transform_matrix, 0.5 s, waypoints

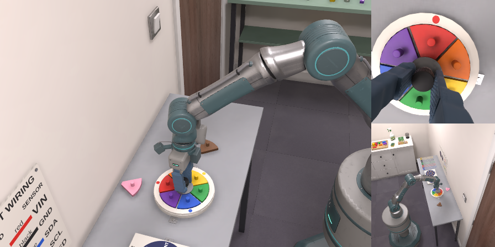R 633 97 46, 1 0 -100, -21 -98 -1, 28. Camera 466 821 910, 16 -74 -65, -98 -18 -4
matrix: 0.978 -0.207 0.006 0.633 -0.207 -0.978 0.005 0.097 0.005 -0.006 -1.000 0.046; gripper: 0.028

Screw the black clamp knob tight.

matrix: 0.269 -0.963 0.006 0.621 -0.963 -0.269 -0.001 0.107 0.003 -0.006 -1.000 0.046; gripper: 0.000
